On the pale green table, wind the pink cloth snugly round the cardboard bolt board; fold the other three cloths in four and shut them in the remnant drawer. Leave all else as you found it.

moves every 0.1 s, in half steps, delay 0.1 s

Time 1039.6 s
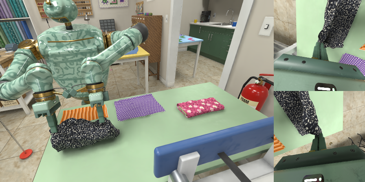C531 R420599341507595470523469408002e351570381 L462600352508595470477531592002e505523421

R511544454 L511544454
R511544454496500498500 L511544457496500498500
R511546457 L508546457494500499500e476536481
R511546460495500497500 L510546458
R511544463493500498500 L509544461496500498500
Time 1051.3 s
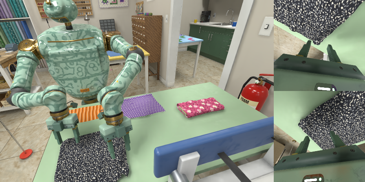C531 R423621349505598479600495498070e355583388 L482618330509594468580512559055e500548415

R497482484506534495500 L496492517507470512500
R496484483506534495500 L496494517508472509500
R496488483506534495500 L496494517508472509500
R496490483506534495500 L496496517507470512500
R496494485506534495500 L496498517507470512500
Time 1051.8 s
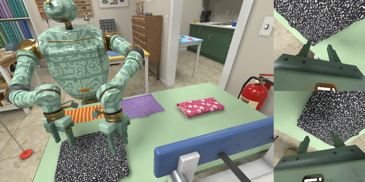C531 R422617344503599484593491465070e357579386 L481616335507597477558515580055e499547414

R497496487505534496500 L496498517506470508500e497490497
R497498487506534498500 L496498517507470505500e496488498
R497498487507536499500 L496500517508470506500e496492498
R497500487506536501500 L497502518508470506500
R495500488504534499500 L497502518508470504500
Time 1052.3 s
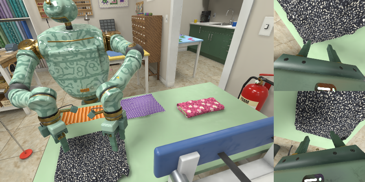C531 R421616340502599490576492436070e361575385 L479616339505599485531513594055e499545414

R497500490506534498500 L496502517507470505500
R495502488506534498500 L494504518507470505500
R497502487506534501500 L497506518508468506500
R498500488506534501500 L496504517507470505500
R498502488504534499500 L496506517508470504500
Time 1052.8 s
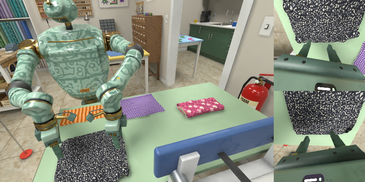C531 R420617336500600495551496414070e364572384 L478617343503600493501507600055e499544414

R497504487504534499500 L496506517508470504500
R498504488504532499500 L496508517507472505500
R499502496504520499500 L496504511504482505500
hold
hold
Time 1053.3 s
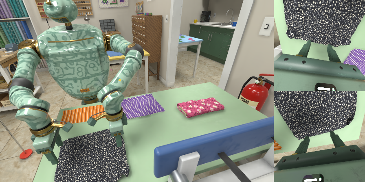C531 R420618333500600500524500403070e368569384 L477619347500600500476500597055e499545414

hold
R499522493498498501485 L501524502500498500500
R500546487500496500500 L501546502500496500500
R501550489500494500500 L500550500500496500500e486524496
R499540493497494500500 L498540501500496500500
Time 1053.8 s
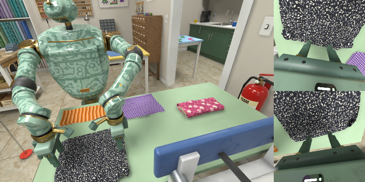C531 R420625331500600501526501403055e371569385 L478626347500600500474500597055e498548414

R499534498 L500532503
R500530500 L498530501
R500526500 L500524500
R500520500500500500500 L500520500
R498510501 L500508500
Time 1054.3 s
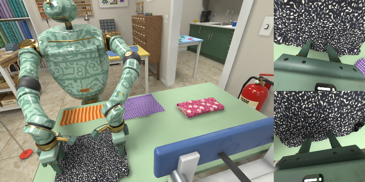C531 R420633330500600500528500404055e375569386 L478635348500600500472500596055e495553413

hold
hold
hold
R500504503500500500495 L500504500500498500495
hold
R498504501501500502495 L498504501500500500495
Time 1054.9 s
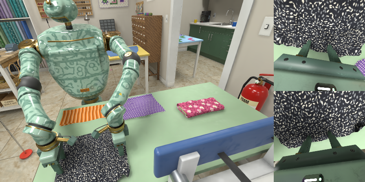C531 R420633330500600499528499404051e375569387 L477635347500600500472500596050e495554413

hold
R500504500500500500495 L501504502500500500495
hold
R498504501502500499495 L500504500500500500495
hold
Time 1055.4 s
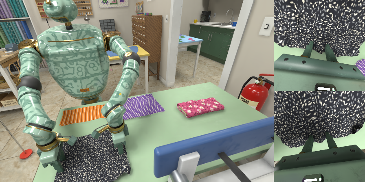C531 R420633330500600499528499404041e376569387 L477635348500600500472500596040e495554413

R498504501501500502495 L500504500500500500495
hold
R500504503500500500495 L501504502500500500495
hold
R498504501501500502495 L500504500500500500495
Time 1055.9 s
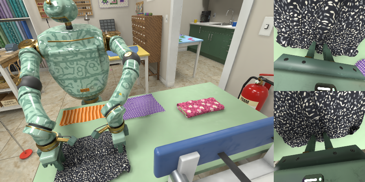C531 R420633330500600499528499404027e376569387 L477635347500600500472500596025e495554413

hold
R498504501500500500495 L501504502500500500495
hold
R498504501500500500495 L501504502500500500495
hold
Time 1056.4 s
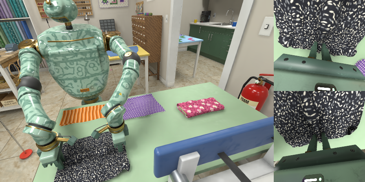C531 R420633330500600499528499404017e375569387 L477635347500600500472500596015e495554413

R498504501501500502497 L500504500500500500497
hold
R498504501500500500497 L501504502502500499497
hold
L498506501500500500500
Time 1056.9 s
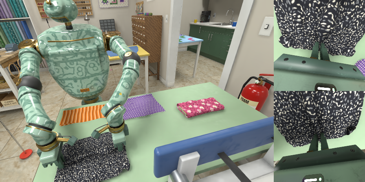C531 R420633330500600499528499404010e376569387 L478635348500600500472500596007e495554413

hold
L500506500500500500497
L500506500500500500505
L500506500500500500497
hold
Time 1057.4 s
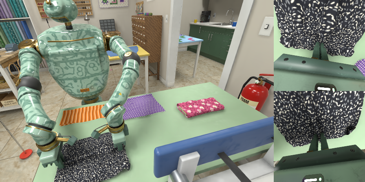C531 R420633330500600499528499404010e375569387 L477635347500600500472500596002e494554413

hold
L500504503500500500505
hold
hold
hold
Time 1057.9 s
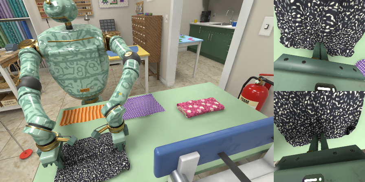C531 R420633330500600499528499404010e375569387 L477635347500600500472500596002e495554413

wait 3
R498504501501502502496 L501504502500500500492
hold
R498504501500500500500
R498504501 L500500500
R498488504500500500497 L500482500
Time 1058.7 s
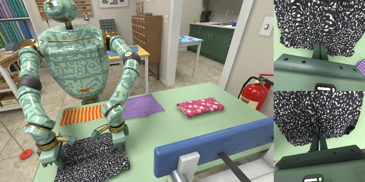C531 R420633330500600500528499404005e376568387 L477635347500600500472500596002e495554413

R498466504497502500500 L500460500499502498500
R497448503496502498500 L500446500496502498500
R497444505496502498500 L497446503496502498500
R498446504494502499497 L498446501494502499500e518460506
R497448503494502499500 L500448500493502498500e518456509
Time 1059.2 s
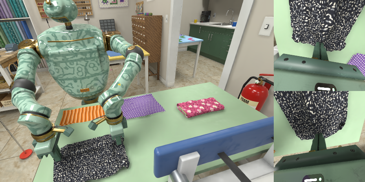C531 R420622331501600496527496404002e369571385 L477624347501600497474503596002e499547414

R497446503493502498500 L498448501493502498500
R498446504493502498500 L497448503493500498500
R497448505493502498500 L498446501494500499500
R498448504493500498500 L498448501494502499500
R498450504494500499500 L497448503493502498500
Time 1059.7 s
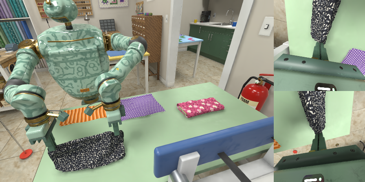C531 R419607332503599489525489404002e363570383 L477609347502599490475510596002e504537417

R497448505494502499500 L497446503493502498500
R497446505493502498500 L497448503493502498500
R497452505493502498500 L497452503493500498500
R498472504 L498470501496500498500
hold
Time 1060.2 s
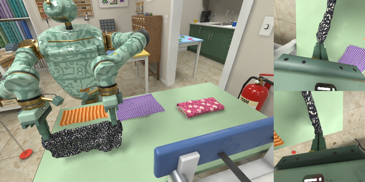C531 R418594333504598483523483404002e359565380 L476595348504598483476517596002e507529420

hold
R500500500
hold
L500498503
hold
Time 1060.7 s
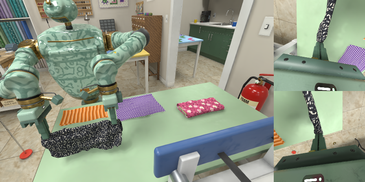C531 R418594333504599484523483404002e359565380 L476595347504599483476517596002e507528420

hold
hold
hold
hold
R498518504497500500500 L498520504497500500500
R498538507496500498500 L498538507e504514499
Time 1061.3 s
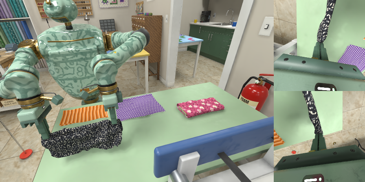C531 R418594333504599484523483404002e359565380 L476595348504599483476517596002e507528420

R498544510496500498500 L498544510496500498500e507514502
R496540514494500499500 L497540513494500499500e511516504
R494538518494500499500 L497538518494500499500e514516507
R497534521493500498500 L494534521493500498500e512508508
R495532525493500498500 L492532525493500498500
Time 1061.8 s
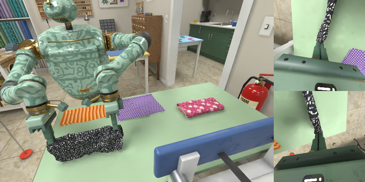C531 R418605336505598479523479405002e355574383 L475606350505598480476521595002e509533421

R491532530493500498500 L493532529493500498500
R493530532493500498500 L493530532492500499500
R491528530493500498500 L493528532492500499500
R491526533492500499500 L491526533493500498500
R492526535492500499500 L492526535493500498500
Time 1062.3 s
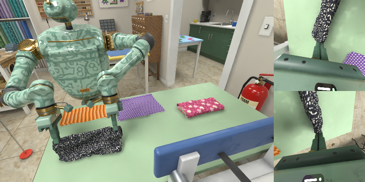C531 R416614343507596472523471407002e348583387 L473615358507596472477529593002e514535425

R491526533493500498500 L492524535492500499500
R491524533493500498500 L491524533492500499500
R491524536492500499500 L492524535492500496500
R492524535490500498500 L491524536492500496500
R491524533490500498500 L492524535490500498500
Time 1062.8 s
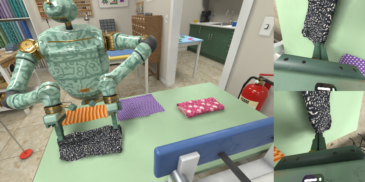C531 R413621353509593465522464409002e341590392 L471622368509593465477536590002e517538427

R491522533490500498500 L494524534490500498500
R492522535490500498500 L491524533490500498500
R491524536489500499500 L490522535489500496500
R491522536489500499500 L491522536489500496500
R491518533490500498500 L494520534490500498500
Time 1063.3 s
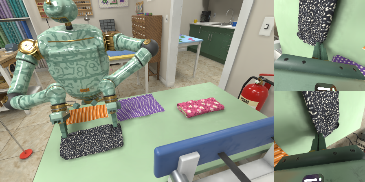C531 R411628362511589456521454414002e335596398 L469629377511589456478545586002e519544429

R495510519 L495510519494500499500
R498504507 L498502507
hold
L500500500
hold
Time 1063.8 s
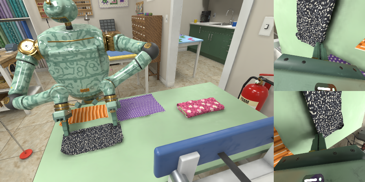C531 R410630367512587452521451416002e333599401 L468632382512587452479549584002e520547430

R501498502499500498500
R501498502493500498500 L498500501493500498500
R500500503485500497500 L500500503483500496500
R498500504478500495500 L501498504478500495500
R498498504475500495500 L499498506476500494500e500522503
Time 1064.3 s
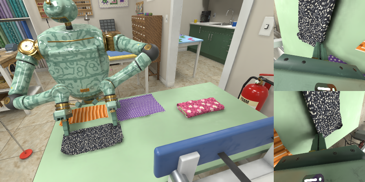C531 R410630367514583446520444420002e332599402 L468632382514583445480556580002e520549431

R500498503475500495500 L498500504476500494500
R500500503476500494500 L497500503476500494500
R498500504482500494500 L500500503481500495500
hold
hold
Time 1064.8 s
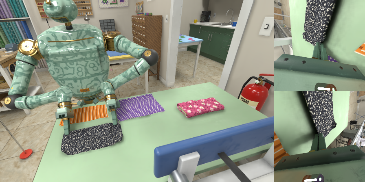C531 R410630368517570430516428432002e328601405 L468632383517570430483572568002e520557432

hold
hold
hold
R500500500
R500502497498500501500
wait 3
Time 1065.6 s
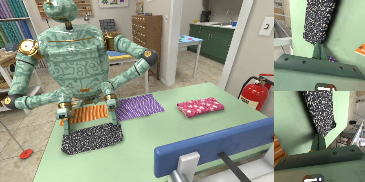C531 R410631367517569430517428433002e328601405 L468632383517570430483572568002e520557432

R500496503500500500520 L498498501500500500520
R500494503 L498496501
R500496503 L500494503
R498496501 L498496504
R498496501
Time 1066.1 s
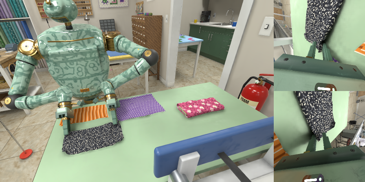C531 R410630368517570430517428432022e328601405 L467631383518570430483572568022e520557432

L500498500
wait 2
R496488517503500500500 L496488517503500500500
R493476529506500501500 L491476530506500501500
R495470528508500501500 L493470529507500502500
R495470519511500504500 L497470518510500502500e508470501
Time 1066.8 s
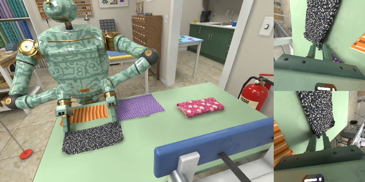C531 R409627371517571432517430431022e328602406 L466628386517571432483570569022e521555433

R499470511518500506500 L498470510517500504500e506456498
R499468506524500506500 L499470506525500505500
R500464503526502507500e540504495 L500466503528500505500
R500466503525502505500e542502494 L500464500525500505500
R500478500515500503500e529502497 L500476500515500506500
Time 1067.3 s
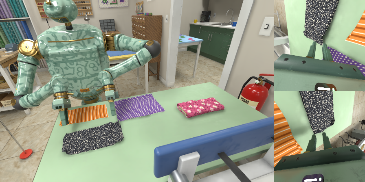C531 R408618374513583446520444419022e335604407 L466620389514583446480556581022e523544433

L498492501
hold
hold
R505502488507500502478 L492502478508500501500
R512504477515500503500e513478471 L487506456517500502500
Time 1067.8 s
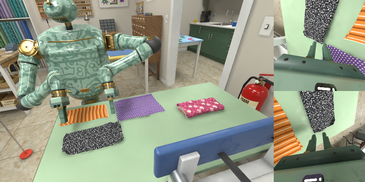C531 R408616374512587452520450416022e339605407 L466617389512587452479550584022e523540434

R514506470518500503500e509466461 L485508450519500505500
R514508470517500504500e513472469 L486510455519500505500
R515508474517500504500 L485512460518500506500
R516510476517500504500 L485514463518500506500
R516514476515500503500 L488516466519500505500
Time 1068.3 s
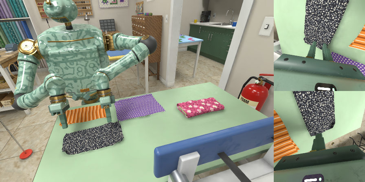C531 R412618366508594466522465409000e344598399 L462620377508594468477533592022e516539426

R516514476517500502500 L487518472519500505500
R519518476515500503500 L487520475517500504500
R522524477515500503500 L488522476514500504500
R522530477514500504500 L489530481514500504500
R523534478513500503500 L490534482513500503500
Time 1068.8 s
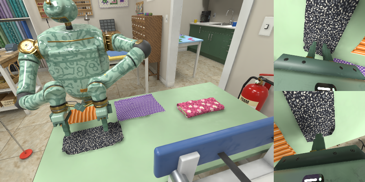C531 R417623359505598482523481405000e352595396 L459626368504599485476516596022e508542419

R517536480510500502500 L494538489510500502500
R510534481506500501500 L496540498507500502500
R504520489 L498524501
R500506497500500500500
hold
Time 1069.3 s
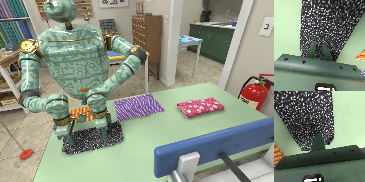C531 R422632354503599490524490403000e359593396 L457634366502600493476507597022e503549416

hold
R495500491
R490502482
R489502478
R491502479
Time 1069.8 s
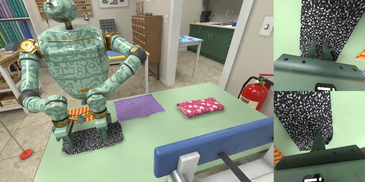C531 R421632352502599490524490403000e359593395 L457634366502600493476507597021e503549416

R491502479
R489502478
R492502478
R491500479
R491500479
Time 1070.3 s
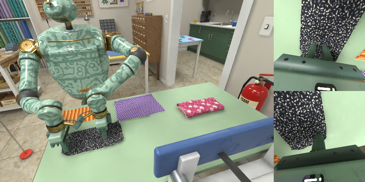C531 R418633346502599490524490403000e359590394 L457634366502600493476507597021e503549416

R489502478
R491500479
R490502482
R493502488
hold
